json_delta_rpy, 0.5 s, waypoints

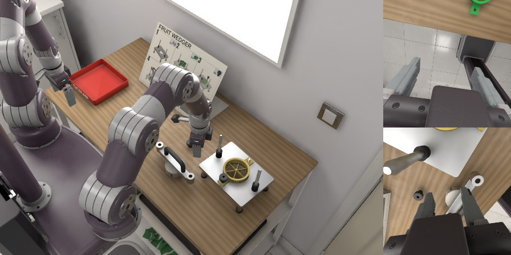R 480 -72 1050, 1 0 -100, -83 -56 -1, 48. L 239 399 1155, 0 1 -100, 0 -100 -1, 94. Base. Camera -82 -601 2129, 44 45 -78, 71 -70 0

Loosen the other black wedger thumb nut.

{"right": {"position": {"x": -8.5, "y": -83.4, "z": 5.4}, "rotation": {"roll": 0.2, "pitch": 0.2, "yaw": -44.9}}, "left": {"position": {"x": 0.1, "y": -0.2, "z": 0.1}, "rotation": {"roll": 0.1, "pitch": 0.0, "yaw": 0.0}}, "base": {"forward": 0.2, "left": -0.2, "turn_left": 0.0}}
